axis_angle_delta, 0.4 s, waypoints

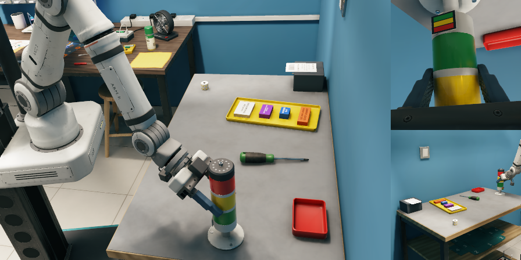R 554 -370 117, 69 -45 -57, 54 84 0, 55. Camera 527 -986 748, -3 82 -57, 100 -3 -9

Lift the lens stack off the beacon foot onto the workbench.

position: 0.4 1.3 15.8; rotation: 0.01 0.04 1.00 1.0; gripper: 4.9
